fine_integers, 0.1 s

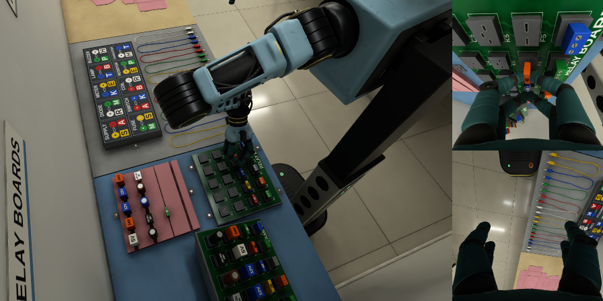R 460 84 1183, 0 0 -100, 0 100 0, 112, tips 19 -66 131, 19 66 131, -19 66 131, -19 -66 131. L 98 311 864, -48 16 -86, -25 -97 -5, 1, tips 19 8 129, 19 -9 130, -19 -4 128, -19 4 128. Base. Camera -223 670 1684, 39 -36 -85, -55 -83 10
46025,8377,118288,-22,-31390,43,11170,1856,-6584,13116,1857,6568,13122,-1857,6568,13122,-1857,-6568,13122,9784,31092,86385,-29113,3441,7737,127,1906,802,12891,1857,-945,12994,-1857,-448,12791,-1857,448,12809,0,0,0

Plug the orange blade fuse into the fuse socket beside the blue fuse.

46026,8362,118290,-24,-31395,33,11170,1856,-6583,13117,1857,6567,13123,-1857,6567,13123,-1857,-6567,13123,9700,31174,85793,-29121,3434,7728,0,1880,-2235,10648,1857,3548,8694,-1857,3404,9009,-1857,-3428,9020,5,-17,2
